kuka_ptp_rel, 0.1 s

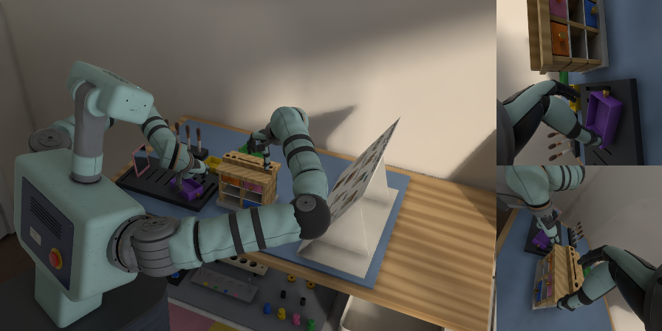R joints 103 69 -66 99 137 -70 -3, 541 -99 1011, 2 9 -100, 26 96 9, 68, tips 13 -1 104, 18 79 105, 3 80 105. L joints 101 45 -82 128 106 -140 128, 464 111 869, 6 55 -83, -97 23 8, 74, tips 13 4 104, 18 -82 105, 4 -83 105. Torso joints 146. Base. Camera -301 -885 1799, 58 57 -58, 71 -70 2

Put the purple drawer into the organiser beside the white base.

R: GRIP(68.0)
L: PTP_REL {A1 1.33, A2 -0.90, A3 -2.11, A4 -0.40, A5 0.38, A6 -0.81, A7 3.39}
